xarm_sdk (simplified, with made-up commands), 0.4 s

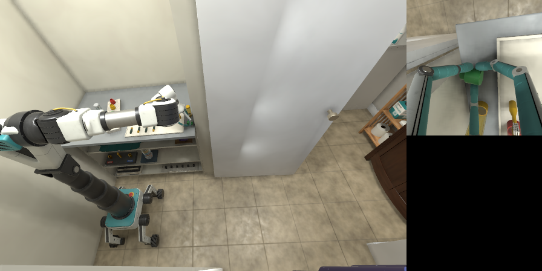R 403 -597 33, -3 -26 -96, 58 78 -23, 21, tips 0 -9 200, 8 4 199, -28 16 200. Base. Camera -407 -776 998, 59 7 -81, -2 -100 -9
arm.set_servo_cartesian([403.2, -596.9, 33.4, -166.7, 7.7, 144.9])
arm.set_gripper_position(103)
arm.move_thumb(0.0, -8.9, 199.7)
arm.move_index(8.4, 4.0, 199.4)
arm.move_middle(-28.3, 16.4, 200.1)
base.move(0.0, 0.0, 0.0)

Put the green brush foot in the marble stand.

arm.set_servo_cartesian([400.3, -529.3, 63.9, -166.8, 7.7, 131.9])
arm.set_gripper_position(31)
arm.move_thumb(0.0, -8.3, 199.5)
arm.move_index(5.2, 5.9, 198.8)
arm.move_middle(-20.0, 11.7, 198.3)
base.move(0.1, 0.0, 0.0)
